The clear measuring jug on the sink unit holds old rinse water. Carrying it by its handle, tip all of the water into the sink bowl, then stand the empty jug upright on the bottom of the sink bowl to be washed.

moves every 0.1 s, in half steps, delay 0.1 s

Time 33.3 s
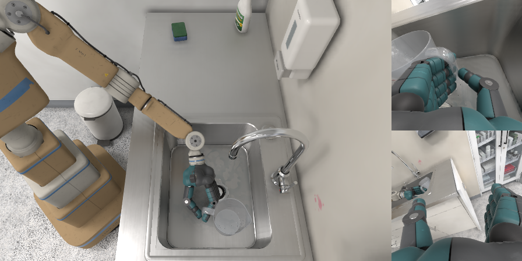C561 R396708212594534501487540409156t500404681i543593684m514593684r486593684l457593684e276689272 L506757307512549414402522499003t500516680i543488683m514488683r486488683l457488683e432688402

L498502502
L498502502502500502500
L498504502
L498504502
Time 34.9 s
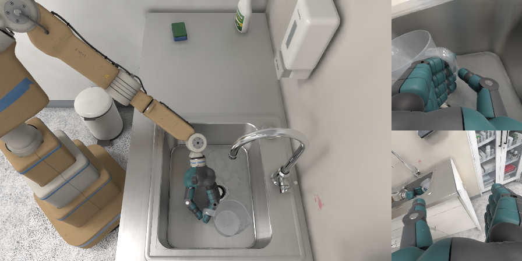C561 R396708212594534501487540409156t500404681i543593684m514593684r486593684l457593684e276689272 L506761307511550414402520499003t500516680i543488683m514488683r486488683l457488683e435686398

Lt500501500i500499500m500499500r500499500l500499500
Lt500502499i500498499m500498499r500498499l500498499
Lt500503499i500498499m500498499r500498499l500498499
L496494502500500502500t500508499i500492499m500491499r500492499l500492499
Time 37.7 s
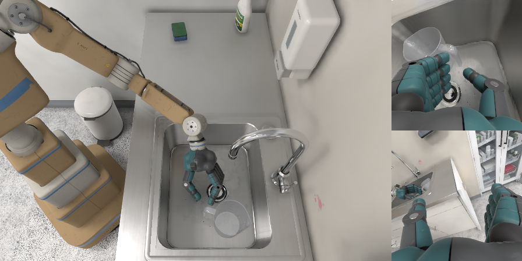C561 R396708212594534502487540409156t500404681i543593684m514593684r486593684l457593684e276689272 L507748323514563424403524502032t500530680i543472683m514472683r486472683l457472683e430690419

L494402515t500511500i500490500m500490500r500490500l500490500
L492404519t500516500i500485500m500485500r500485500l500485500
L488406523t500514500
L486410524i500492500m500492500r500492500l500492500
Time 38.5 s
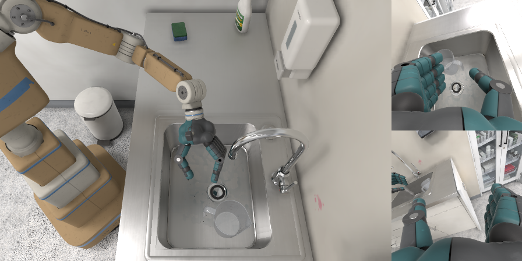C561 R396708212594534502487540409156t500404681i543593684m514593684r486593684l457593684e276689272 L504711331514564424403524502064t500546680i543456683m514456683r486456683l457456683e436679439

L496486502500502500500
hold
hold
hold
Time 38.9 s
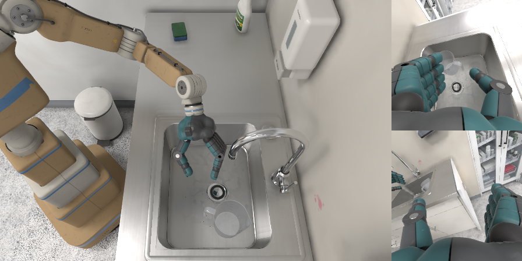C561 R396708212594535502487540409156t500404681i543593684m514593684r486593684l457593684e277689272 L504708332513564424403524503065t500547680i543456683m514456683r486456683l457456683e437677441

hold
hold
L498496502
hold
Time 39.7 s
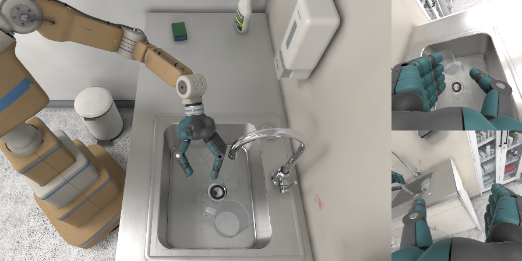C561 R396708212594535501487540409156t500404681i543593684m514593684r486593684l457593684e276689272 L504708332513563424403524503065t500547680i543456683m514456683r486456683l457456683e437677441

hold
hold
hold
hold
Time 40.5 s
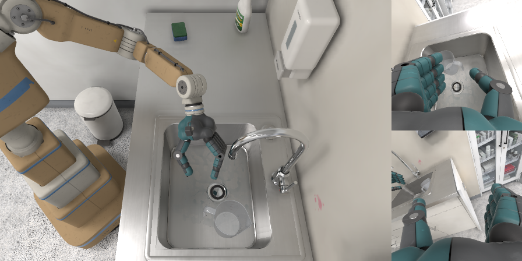C561 R396708212594535501487540409156t500404681i543593684m514593684r486593684l457593684e276689272 L504708332513564424403524503065t500547680i543456683m514456683r486456683l457456683e437677441

hold
hold
hold
hold
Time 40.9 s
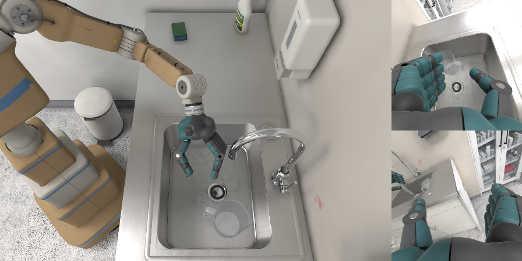C561 R396708212594535501487540409156t500404681i543593684m514593684r486593684l457593684e276689272 L504708332513563424403524503065t500547680i543456683m514456683r486456683l457456683e437677441

done
